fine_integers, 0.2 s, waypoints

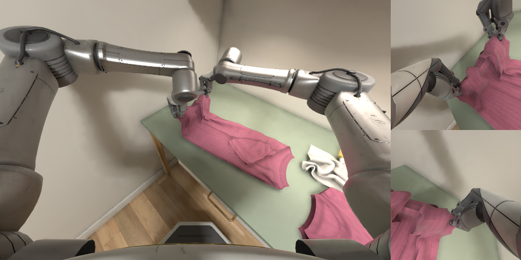R 767 -55 899, 1 0 -100, 76 65 1, 0, tips 17 43 135, 27 56 136, 7 56 136, -11 51 131. L 607 70 899, 0 0 -100, -87 -49 0, 0, tips 17 -43 135, 24 -58 136, 5 -57 137, -11 -51 132. Base. Head 0 49. Camera 135 0 1331, 65 0 -76, 0 -100 0
76703,-5535,89942,13023,28514,58,0,1719,4267,13466,2684,5608,13630,698,5609,13568,-1126,5097,13124,60651,6969,89905,27110,-15845,3,0,1721,-4291,13496,2405,-5829,13635,495,-5688,13650,-1105,-5130,13153,0,0,0,-2,8515

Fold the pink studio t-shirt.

75719,-7464,91542,13107,28499,42,0,2165,7874,11641,1939,3326,12505,576,4489,12974,-1127,5091,13125,59152,5256,91422,26963,-16237,-82,0,2191,-7981,11637,2061,-3584,12576,535,-4385,13000,-1106,-5204,13141,-12,1,-3,-26,8513
